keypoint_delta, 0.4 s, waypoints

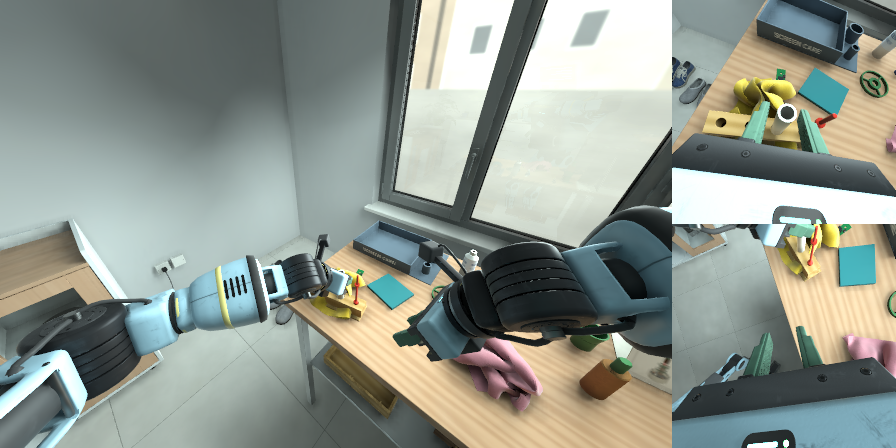R 123 351 234, -33 87 36, 73 -1 69, 34. L 14 457 467, 41 65 64, 85 -1 -53, 40. Base. Camera 567, 0 52 86, 100 0 0

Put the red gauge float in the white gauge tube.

R500500501499500497499500498 L500500500466500521533500479 B500500500
